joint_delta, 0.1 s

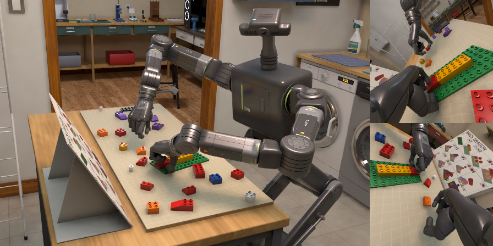R joints 129 53 -122 115 -93 41 -156, 500 -167 57, 0 0 -100, 77 64 0, 15, tips 17 26 106, 17 69 107, 6 43 74, -10 40 66, -21 39 60. L joints 86 35 -79 87 115 -53 -48, 529 21 22, 2 -26 -97, -4 97 -26, 13, tips 17 -27 105, 18 -67 103, 6 -43 74, -10 -40 66, -21 -39 60. Torso joints 180. Base. Camera 1183 1042 642, -55 -76 -35, -82 57 4

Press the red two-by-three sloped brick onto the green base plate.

R502498502498504502499499t500500500i500500501m500500500r500500500l500500500 L494498493499493501498506t500503503i498495507m500500500l500500500 T499 B500500500
